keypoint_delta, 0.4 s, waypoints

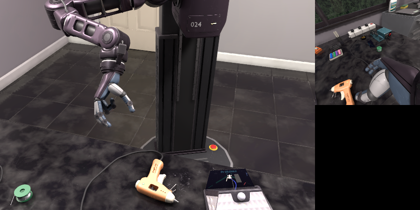R -96 438 585, 54 69 -49, -83 35 -43, 58, tips 13 4 105, 20 74 106, 5 74 105, -8 34 56, -18 32 50. Camera 596, 0 57 82, 100 0 0

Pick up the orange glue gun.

R621540470427525437414508502t500500500i500500500m500499500r500500500l500500500
